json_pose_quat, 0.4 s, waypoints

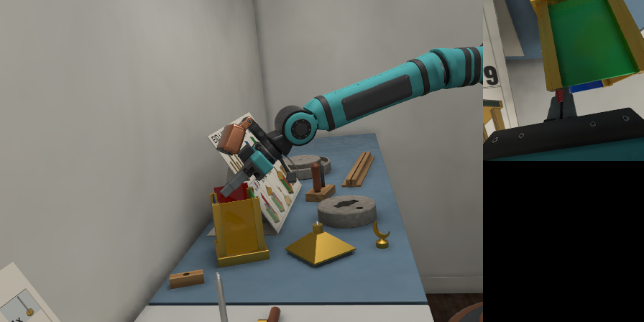R 633 555 145, 60 55 -58, -67 74 0, 2. Camera -48 1392 445, 58 -78 -21, -81 -57 -13
{"arm": {"position": [0.633, 0.555, 0.145], "rotation": [0.426, -0.322, 0.829, 0.163], "gripper": 0.002}}

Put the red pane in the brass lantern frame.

{"arm": {"position": [0.633, 0.555, 0.131], "rotation": [0.425, -0.322, 0.830, 0.163], "gripper": 0.000}}
